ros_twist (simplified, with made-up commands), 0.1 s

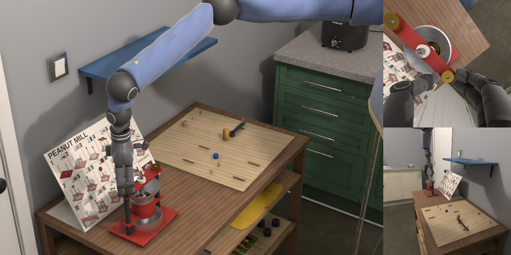R 946 -12 1014, 0 0 -100, -18 98 0, 35, tips 0 -30 177, 15 29 178, -15 28 178. Base. Camera 714 1521 2129, 1 -86 -51, -100 0 -1

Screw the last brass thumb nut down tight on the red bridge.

twist: {linear: {x: 0.007, y: 0.000, z: 0.001}, angular: {x: 0.00, y: 0.02, z: 2.01}}
gripper: {position: 0.035}
thumb: {thumb_x: 0.000, thumb_y: 0.000, thumb_z: 0.000}
index: {index_x: 0.000, index_y: 0.000, index_z: 0.000}
middle: {middle_x: 0.000, middle_y: 0.000, middle_z: 0.000}
cmd_vel: {linear: {x: 0.000, y: 0.000}, angular: {z: 0.00}}
